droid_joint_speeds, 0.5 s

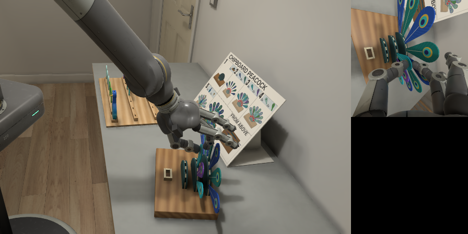R joints 28 25 38 121 9 7 -20, 648 126 182, 51 31 -81, 83 8 55, 7, tips 0 -15 175, 30 96 176, 0 15 179, -30 95 176. Torso joints 752. Base. Camera 672 -567 694, -12 84 -53, 97 21 11

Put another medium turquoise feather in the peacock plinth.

[-0.16, -0.32, -0.02, 0.10, 0.00, 0.21, 0.13, 0.91, 0.000, -0.002, 0.001, 0.000, 0.042, -0.029, 0.000, 0.000, 0.000, 0.000, 0.046, -0.031, 0.000, 0.000, 0.000, 0.000]
